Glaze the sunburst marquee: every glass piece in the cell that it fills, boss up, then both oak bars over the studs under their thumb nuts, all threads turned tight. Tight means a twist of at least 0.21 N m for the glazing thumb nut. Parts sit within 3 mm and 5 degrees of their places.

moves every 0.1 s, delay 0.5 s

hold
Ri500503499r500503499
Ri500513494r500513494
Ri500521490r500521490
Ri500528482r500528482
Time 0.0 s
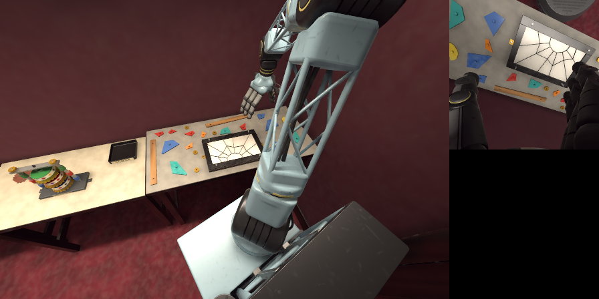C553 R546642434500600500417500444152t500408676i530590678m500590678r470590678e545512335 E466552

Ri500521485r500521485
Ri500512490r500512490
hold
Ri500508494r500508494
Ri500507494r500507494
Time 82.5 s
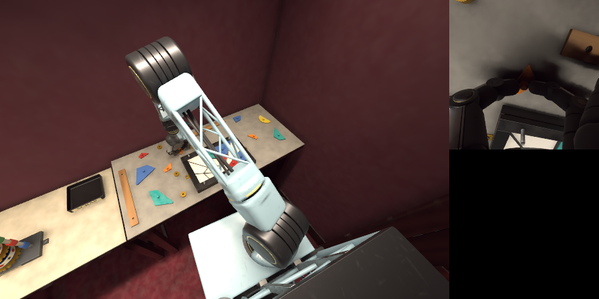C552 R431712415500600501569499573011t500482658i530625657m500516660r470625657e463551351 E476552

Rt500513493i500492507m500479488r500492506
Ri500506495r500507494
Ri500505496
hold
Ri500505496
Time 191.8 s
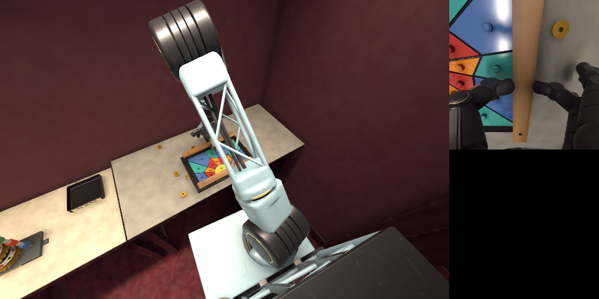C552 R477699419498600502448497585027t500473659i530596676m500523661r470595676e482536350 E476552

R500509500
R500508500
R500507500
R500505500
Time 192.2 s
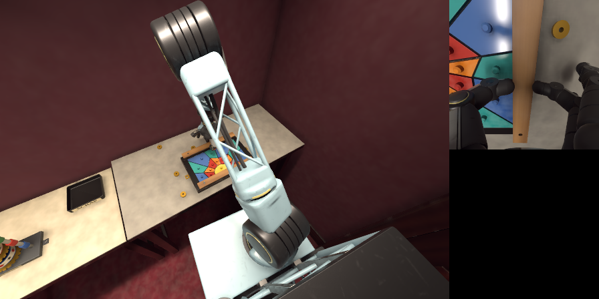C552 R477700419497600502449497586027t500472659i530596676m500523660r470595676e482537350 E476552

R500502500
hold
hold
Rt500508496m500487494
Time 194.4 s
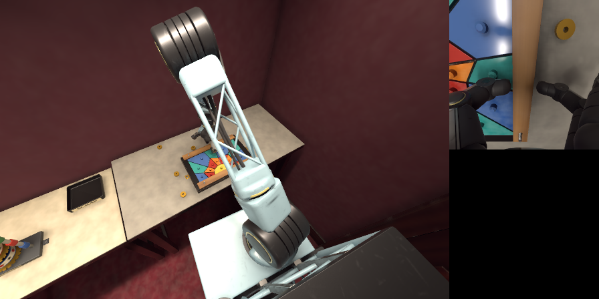C552 R477703419497600502449497586040t500467658i530621660m500530660r470623658e481538351 E476552

hold
R499499500
Ri500504496
hold
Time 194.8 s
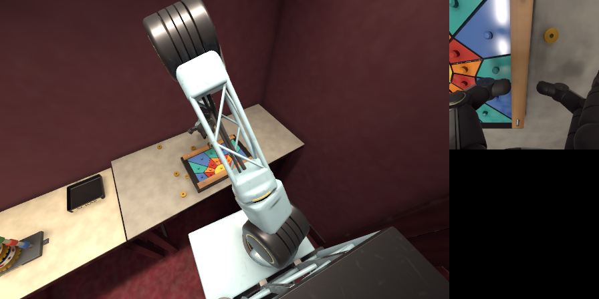C552 R472691419497600502449497586040t500467658i530622659m500530660r470625657e481533344 E476552

Rt500498503m500502503
Rt500487513m500515513
Rt500466520m500537519
Rt500449517m500546516
Rt500454508m500540507
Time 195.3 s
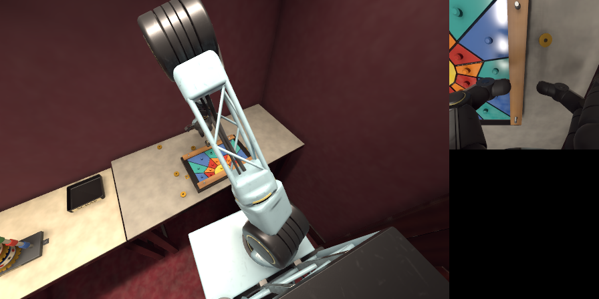C552 R470689419498600502449497586040t500467658i530622659m500530660r470624657e480532343 E476552

hold
Rt500486496m500514498
hold
Rt500497499
R499496500500496500500t500501500i500503497m500496500
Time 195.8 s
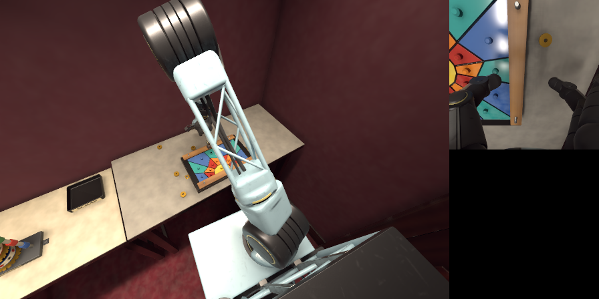C552 R470690419497600502449497586117t500430679i530622659m500570680r470624657e480532343 E476552

R495489500500489500500t500506500m500492500
R489488500500477499500t500510500m500489500
R481493501500463499500t500510499i500503497m500490499e505498502
R476502502500453499500t500509499m500490499e505503509
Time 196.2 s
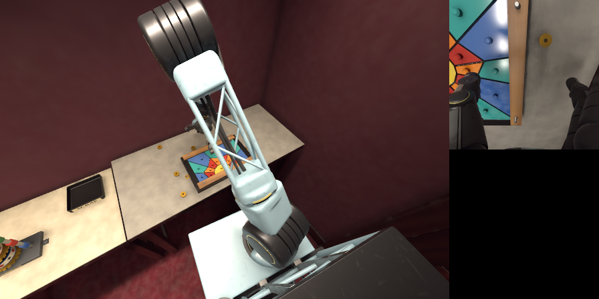C552 R470690419497600502449497586152t500409676i530622659m500589678r470624657e480532343 E476552

R475510502500450499500t500508499m500489499e505507514
R475518501500450500500t500507500m500489500e502512519
R475527501500451500500t500507500m500489500e500517523
R480531501500461500500t500507500m500489501
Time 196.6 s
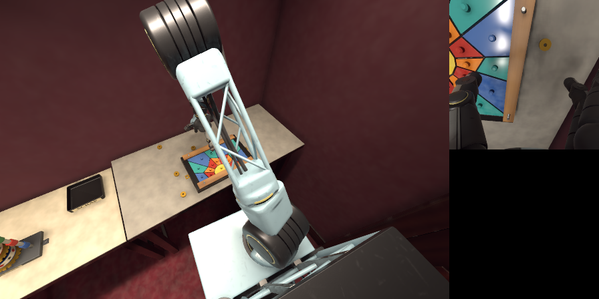C552 R467686419498600502428497570141t500416677i530621660m500580679r470624657e483531342 E476552

R489528501500477500500t500508500m500488500
R496519500501490500500t500508500m500488500
R499509499t500509500m500488500
Rt500509500m500489500
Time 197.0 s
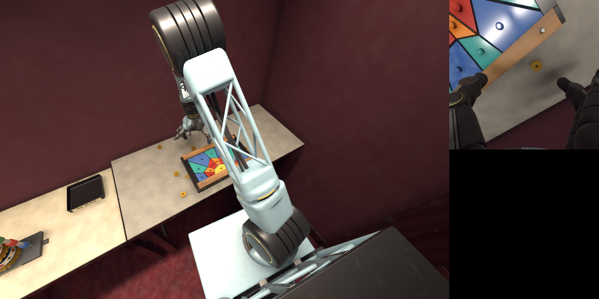C552 R456691420499600500400499501119t500425676i530621661m500567678r470624657e483536350 E476552

Rt500509500m500489500
Rt500509500m500488500
Rt500510500m500488500
Rt500510500m500488500
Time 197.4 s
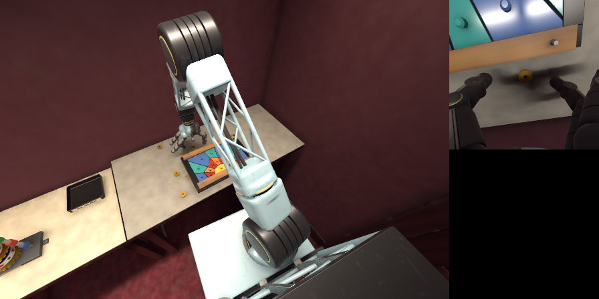C552 R451702419500600500405499469097t500433676i530621661m500553678r470624657e482541355 E476552

Rt500509500m500495500
Rt500510500m500495500
Rt500511500
Rt500512500
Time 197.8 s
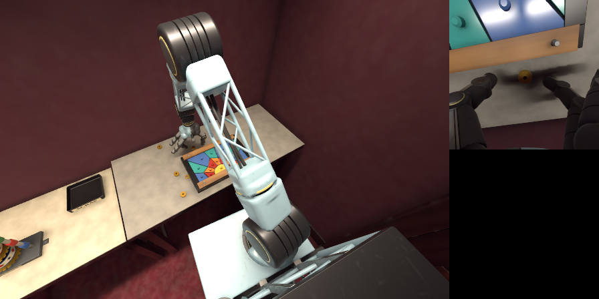C552 R451702420499600500405499470075t500442676i530621661m500540678r470624657e482541355 E476552

Rt500512500
Rt500502499m500496499
Rt500508498i500501499m500486496r500496504
R500501500t500503500i500504496m500501500r500500499
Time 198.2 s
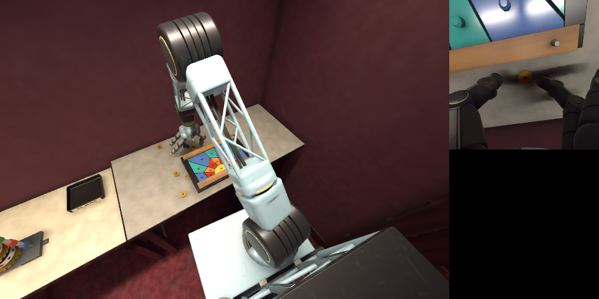C552 R451702420499600500405499470056t500453676i530621661m500532678r470624657e482541355 E476552

R498506503t500502500i500504496m500500501r500501499
R497513505t500503500m500507502
R497515505t500502500m500504501
R498513503
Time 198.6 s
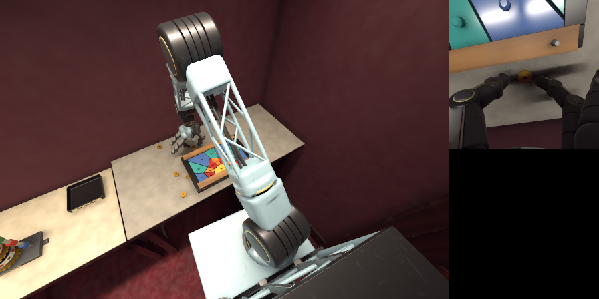C552 R451702420499600500405499470043t500463676i530621661m500529678r470624657e482541355 E476552

R500509500
R500506499
R500502500
hold
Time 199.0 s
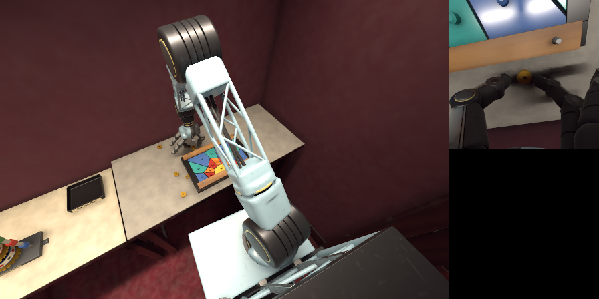C552 R450706421499600500405499470038t500466676i530620661m500528678r470625657e481544358 E476552

hold
Rt500503500m500497500
Rt500504500m500495500
hold
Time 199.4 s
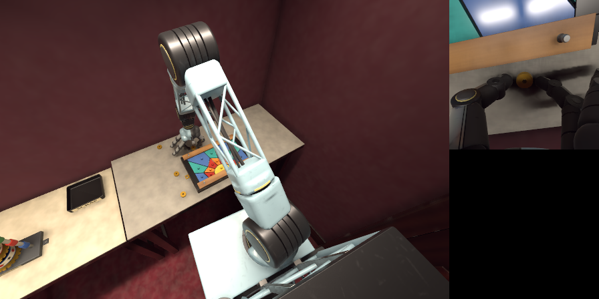C552 R450709421499600500405499470039t500467676i530620661m500530678r470625657e480546360 E476552

Rt500505500m500495500
Rm500495500
Rt500505500m500495500
Rt500505500m500495500
R499500500t500505500m500495500
R499490499t500505500m500494500
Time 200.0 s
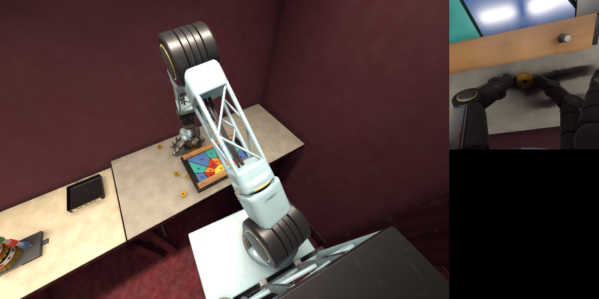C552 R450709421500600500404500470033t500469676i530620661m500526678r470625657e480546360 E476552

R500477497500497501500t500504499m500494498r500499501
R506467483500483501500t500510496i500502498m500483492r500494505
R512466467499467500500t500517493i500498502m500473487r500493506e527466478
R515473455499454500500t500519492i500494504m500471486r500493506e530466478
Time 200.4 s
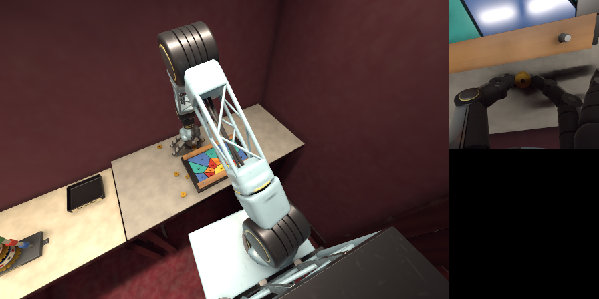C552 R450709421500600500405500470026t500472676i530620661m500521679r470625657e480546359 E476552

R516481449500447500500t500519492i500493505m500472487r500492506
R518487447500445499500t500519493i500493505r500492506
R518489446499445499500i500492505r500492506
R517491446499445499500i500492505r500492505
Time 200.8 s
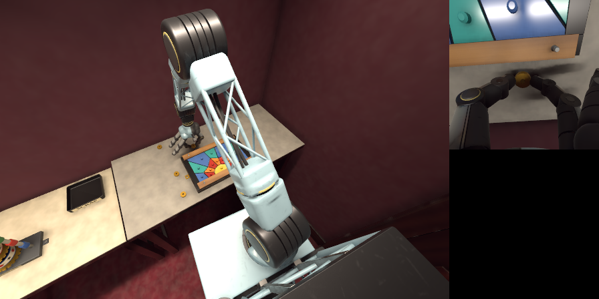C552 R452697414499600500415499447022t500473676i530618663m500519678r470621660e487535352 E476552

R518493447499445500500i500493504r500492505
R518494447499445500500i500493504r500492505e523485482
R517496449499448499500i500494503r500492505e519487481
R513498459499459499500e515491487
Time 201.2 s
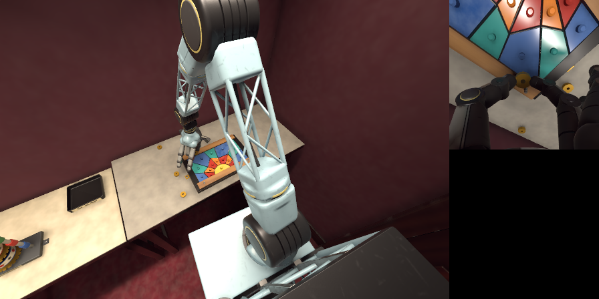C552 R460690392500600500481500402021t500474675i530610668m500519678r470612667e501524344 E476552

R509499471499470500500i500496502r500496502e510494492
R508500476499475500500i500496502e509497496
R507501476499476500500e515499503
R507506481499481500500i500497501r500499500e514503511
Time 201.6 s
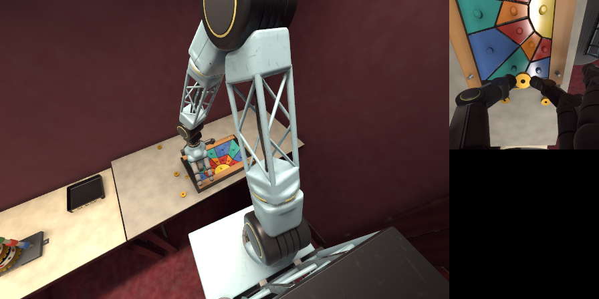C552 R467687369501600501560500420021t500474675i530602673m500519678r470603673e511516335 E476552

R505514488499487500500e503508518
R502514493499493500500i500498500m500471487r500498501e498508515
Ri500499500r500497501e499504507
hold
